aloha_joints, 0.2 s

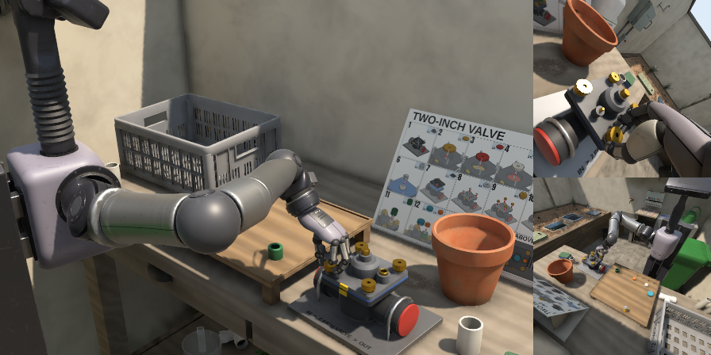R joints 147 71 33 122 69 95 -67, 428 -337 122, 0 1 -100, 34 -94 -1, 21, tips 13 21 105, 20 54 105, 5 54 105, -8 34 56. Torso joints 774. Base. Camera -179 -1133 768, 47 78 -42, 85 -53 -4
[2.568, 1.239, 0.572, 2.128, 1.202, 1.655, -1.170, 0.26, 0.013, 0.021, 0.105, 0.020, 0.054, 0.105, 0.005, 0.054, 0.105, -0.008, 0.034, 0.056, 0.774, 0.000, 0.000, 0.000]

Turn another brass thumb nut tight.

[2.568, 1.240, 0.572, 2.128, 1.201, 1.654, -1.171, 0.03, 0.017, 0.054, 0.090, 0.018, 0.039, 0.100, 0.004, 0.041, 0.099, -0.008, 0.034, 0.054, 0.774, 0.000, 0.000, 0.000]
